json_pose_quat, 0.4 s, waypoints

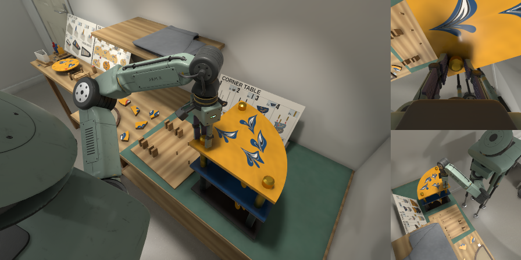R 532 -138 1118, -1 -1 -100, -61 -79 1, 37. Base. Camera 116 -299 1604, 64 29 -71, 41 -91 0
{"arm": {"position": [0.532, -0.138, 1.118], "rotation": [0.004, 0.946, -0.325, -0.004], "gripper": 0.037}, "base": [0.000, 0.000, 0.000]}

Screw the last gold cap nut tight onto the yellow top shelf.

{"arm": {"rotation": [0.004, 0.997, -0.083, -0.002], "gripper": 0.000}}
